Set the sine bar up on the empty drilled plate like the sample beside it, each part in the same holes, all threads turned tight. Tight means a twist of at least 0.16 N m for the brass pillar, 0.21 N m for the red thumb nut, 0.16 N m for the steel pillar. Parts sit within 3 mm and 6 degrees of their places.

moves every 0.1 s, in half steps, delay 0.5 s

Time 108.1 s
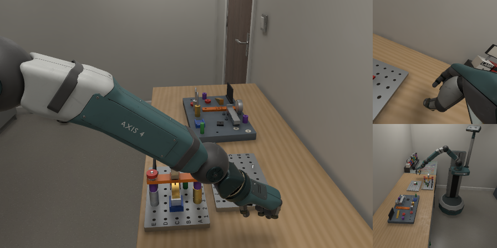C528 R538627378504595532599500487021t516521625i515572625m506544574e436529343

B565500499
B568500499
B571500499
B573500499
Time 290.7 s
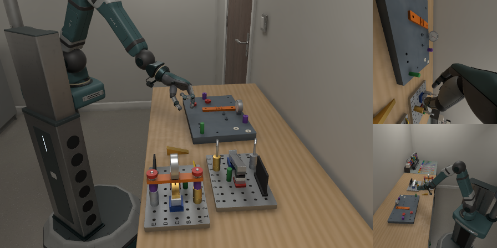C528 R497612499521568430597496526016t515525624i515569625m507543574e406510555

B500500511
B500500524
R500500502500500500500 B500500537
B500500548
R500500502 B500500558
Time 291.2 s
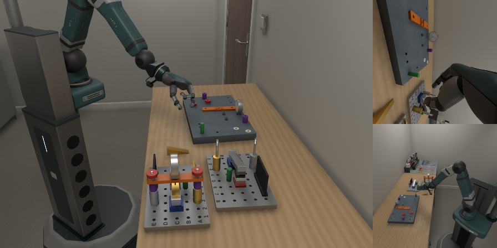C528 R498611499522567429596496526016t515525624i515569625m507543574e406510555

R501500502 B500500566
B500500573
B500500577
R499500502500500500500 B500500579
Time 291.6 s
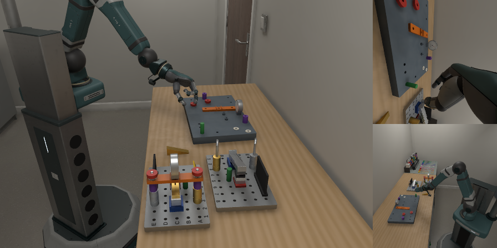C528 R502612510528567431594496534016t515525624i515569625m507543574e406510558

B500500578
B500500577
B500500572
R500500500 B500500566
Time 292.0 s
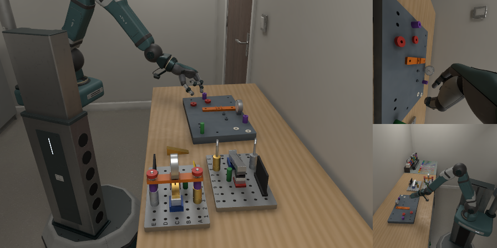C528 R509612539541567438585496552016t515525624i515569625m507543574e406510566

B500500557
R501500499 B500500547
B500500536
B500500524
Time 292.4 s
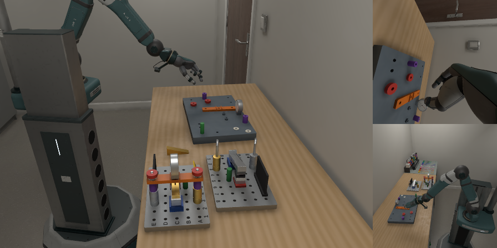C528 R510612573554567449571496570016t515525624i515569625m507543574e404510575

R500500500 B500500511
R500500497 B498500502
B494500499
B489500499
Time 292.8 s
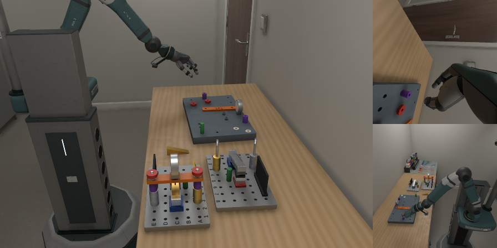C528 R507612596561567458559496581016t515525624i515569625m507543574e401510582

B483500500
B477500500
B473500500
B468500500
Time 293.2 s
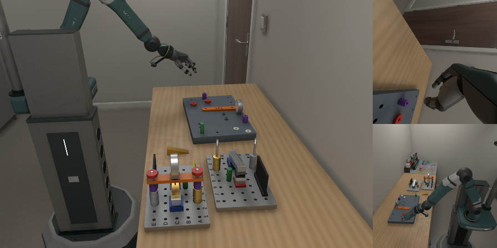C528 R506612600562567460557497582016t515525624i515569625m507543574e400510583

B463500500
B458500500
B454500500
B450500500
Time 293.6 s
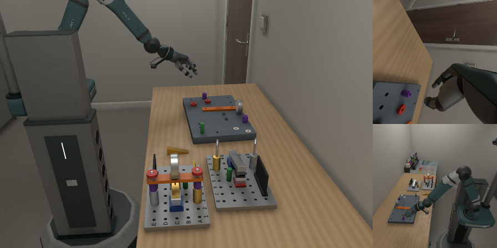C528 R506612592562567460557497582016t515525624i515569625m507543574e400510577

B446500501
B443500501
B439500500
B435500500
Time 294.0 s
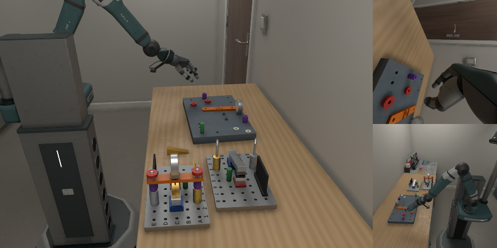C528 R507612575562567460557496582016t515525624i515569625m507543574e401510561

B433500500
B431500500
B429500500
B427500501
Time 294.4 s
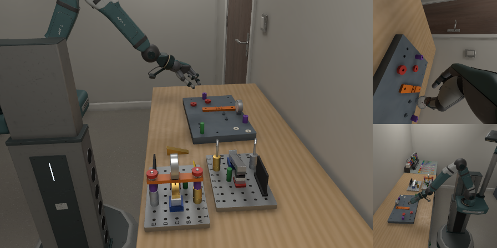C528 R508612553562567460557497582016t515525624i515569625m507543574e402510539

B425500501
B424500500
B424500500
B423500500
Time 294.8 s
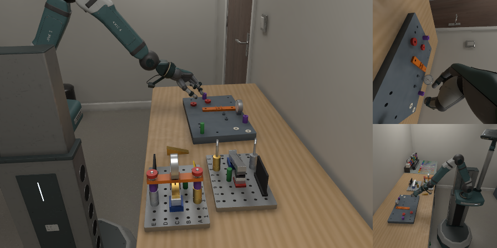C528 R510612524562567460557497582016t515525624i515569625m507543574e404510511

B423500501
B424500500
B425500500
B426500500
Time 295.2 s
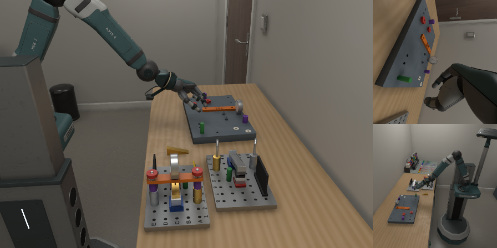C528 R512612492562567460557496582016t515525624i515569625m507543574e406510480

B427500501
B429500501
B431500500
B433500500
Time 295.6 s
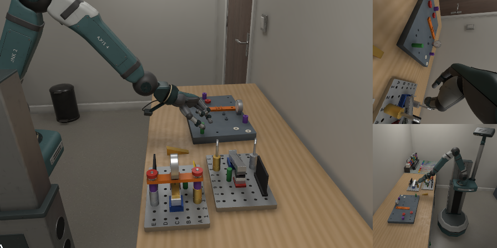C528 R514612460562567460557496582016t515525624i515569625m507543574e408510447

B437500500
B440500500
B444500500
B447500500
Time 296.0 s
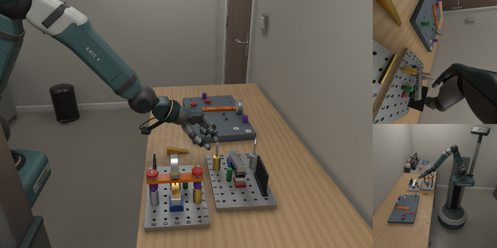C528 R516612429563567460556496582016t515525624i515569625m507543574e410510416

B451500501
B455500501
B460500500
B465500500
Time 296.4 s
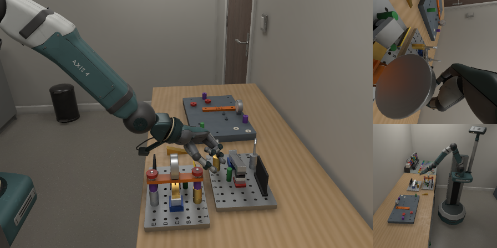C528 R517612403563567460556496582016t515525624i515569625m507543574e411510389

B470500500
B475500500
B480500500
B485500500
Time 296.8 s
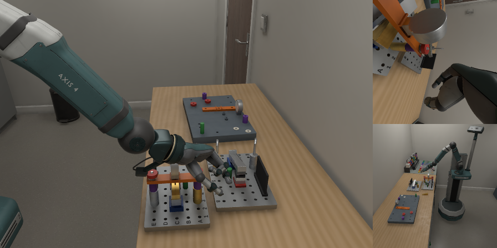C528 R519612383563567460556496583016t515525624i515569625m507543574e413510368

B490500500
hold
hold
hold
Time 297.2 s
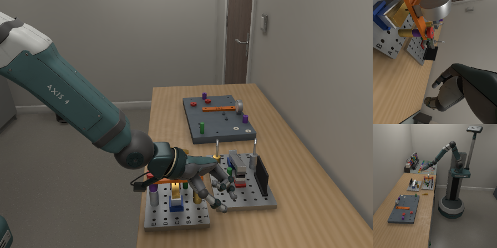C528 R519612371563567460556496583016t515525624i515569625m507543574e414510355

hold
hold
R497490508500498500500
R494480521500496500500
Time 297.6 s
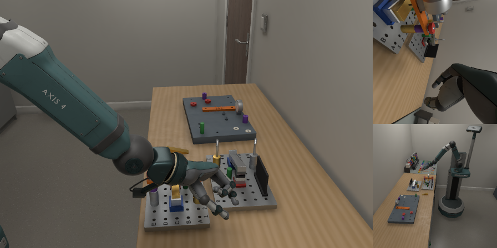C528 R520612367563567460556496583016t515525624i515569625m507543574e414510350

R486478542500492500500
R479482561500488500500
R472488580500482500500
R468492594500480500500
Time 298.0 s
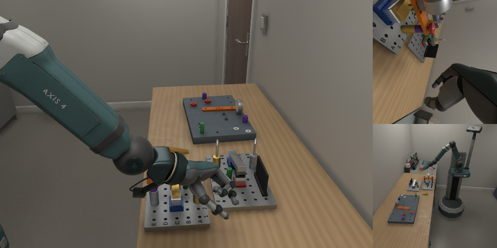C528 R520611367563567460556496583016t515525624i515569625m507543574e414510350

R466496601500478500500
R467498603500478500500
R467500603501480502500
R466500604501480502500
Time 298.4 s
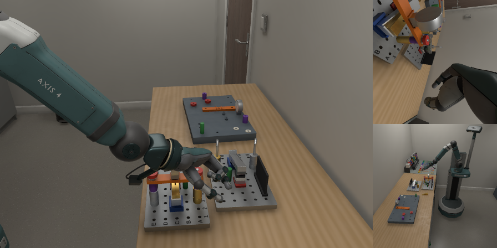C528 R516607377565567465550496586016t515525624i515569625m507543574e410508352

R464502605500478500500
R463500604500478500500
R463500604503480500500
R463500604503480500500
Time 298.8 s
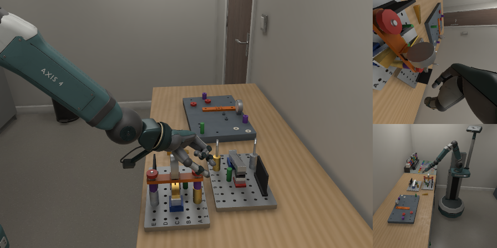C528 R510606398570567475536497593016t515525624i515569625m507543574e408508356

R466500604500480500500
R466500604500480500500
R463502604500482500500
R463500604501482502500
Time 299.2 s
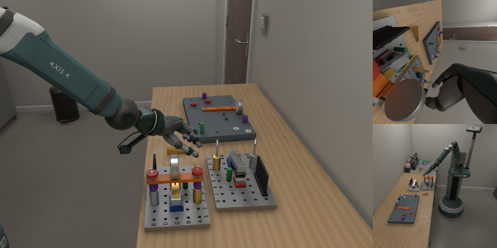C528 R503607420573567486522497598016t515525624i515569625m507543574e407509362

R465504602501482502500
R465514600502484499500
R466532595502484499500
R469552586500486500500
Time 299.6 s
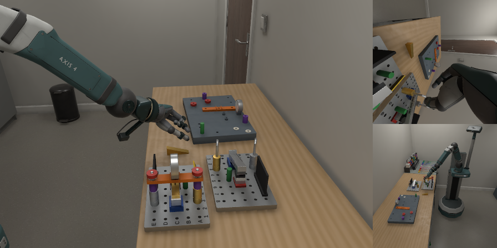C528 R496607441574567496508497600016t515525624i515569625m507543574e408511369

R474572568500490500500
R481586548502492499500
R488586529
R491580514
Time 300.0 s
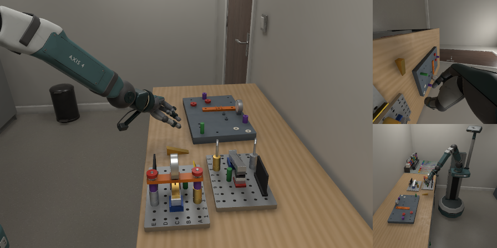C528 R490609462574567505496496600016t515525624i515569625m507543574e409516378

R495562504
R498546501500500500500
R498526501
R497514500
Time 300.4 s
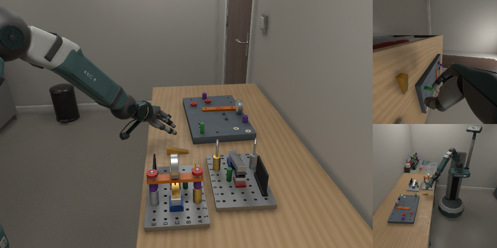C528 R485624475574567510489497599016t515525624i515569625m507543574e413525389

R499506498
hold
hold
hold
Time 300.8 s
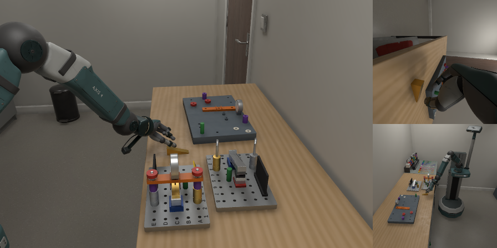C528 R485637476573567511489496599016t515525624i515569625m507543574e417533395

R503508500
R503518500
R503526500
R500526500
R500524500
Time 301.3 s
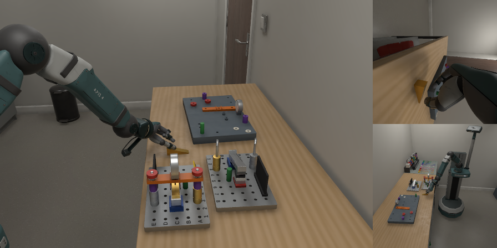C528 R485638476573567511489496599016t515525624i515569625m507543574e417534396

R500518500
R500508500
hold
hold
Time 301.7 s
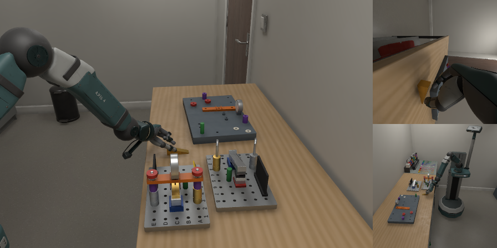C528 R485641476573567511489496599016t515525624i515569625m507543574e419536397

Rt500504500i500495500
hold
R500500500i500495500
Rt500503500i500495500
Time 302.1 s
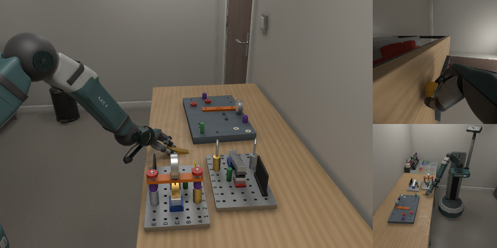C528 R485645476573567511489496599016t515525624i515569625m507543574e420538399

Rt499503500i500495500
Ri500499500
Rt500501500i500497499
Rt501507498i501491497m500500499
